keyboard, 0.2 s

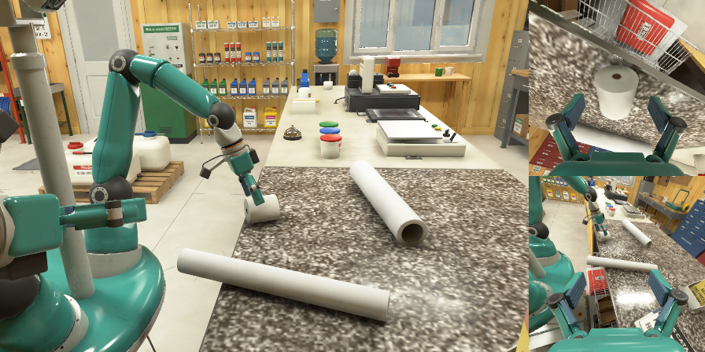R -188 201 415, 43 31 85, 90 -23 -37, 96. L -36 430 945, 33 94 -8, -27 18 95, 96. Camera 491, -1 36 93, 100 3 0

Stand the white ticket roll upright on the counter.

L> d7 f19 s1
